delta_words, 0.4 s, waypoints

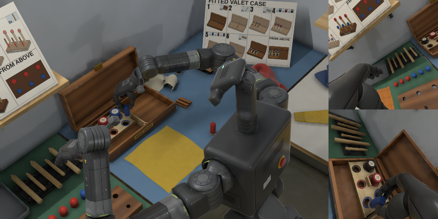R -222 1370 1458, 1 100 0, -100 1 8, 17, tips 15 29 124, 24 61 125, 6 61 125, -10 42 56, -22 42 51. L -305 1139 955, 0 100 0, 81 0 -58, 96, tips 15 12 123, 21 -106 124, 4 -106 125, -13 -107 122, -28 -104 102. Base. Camera 1496, -3 69 72, 100 5 0

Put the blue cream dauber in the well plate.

R left 14 down 30 near 2 tipaway 0 close 14t501510497i499495498m500495498r500500500l500500500 L away 1 tipaway 0 B500500500
